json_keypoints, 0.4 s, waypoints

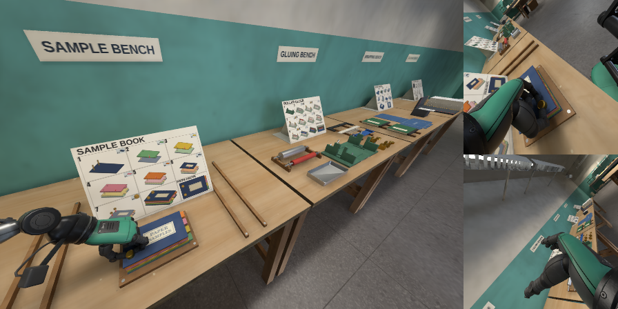R 203 -318 1459, 90 44 8, 41 -89 20, 96, tips 15 -12 123, 21 106 124, 4 106 125, -13 107 122, -28 104 102. L 392 245 865, 1 0 -100, -34 94 -1, 6, tips 19 -32 106, 18 -61 108, 6 -45 63, -10 -43 56, -22 -42 51. Base. Camera 140 -9 1337, 85 -9 -53, -10 -100 1
{"right": {"points": [95.5, -370.7, 1449.5, 179.0, -266.9, 1447.5, 227.1, -369.9, 1470.4], "thumb": [15.0, -12.0, 123.1], "index": [21.1, 105.6, 124.2], "middle": [4.0, 106.3, 125.3], "ring": [-12.5, 106.7, 121.6], "little": [-28.1, 104.4, 102.2]}, "left": {"points": [391.1, 245.9, 984.7, 387.7, 257.5, 864.6, 396.3, 233.3, 864.8], "thumb": [19.4, -32.0, 106.4], "index": [17.9, -60.8, 108.2], "middle": [6.4, -44.6, 63.1], "ring": [-9.9, -42.6, 55.9], "little": [-21.9, -41.8, 50.5]}, "base": [0.0, 0.0, 0.000]}

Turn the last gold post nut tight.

{"right": {"points": [94.8, -371.1, 1449.5, 178.4, -267.3, 1447.5, 226.4, -370.3, 1470.4]}, "left": {"points": [388.5, 244.9, 984.4, 387.1, 254.5, 864.4, 392.5, 235.2, 864.4], "thumb": [19.3, -48.7, 96.6], "index": [22.2, -42.3, 97.1], "middle": [6.4, -44.7, 63.7], "ring": [-10.4, -42.1, 56.6], "little": [-21.5, -41.9, 50.4]}, "base": [-0.2, 0.0, 0.000]}
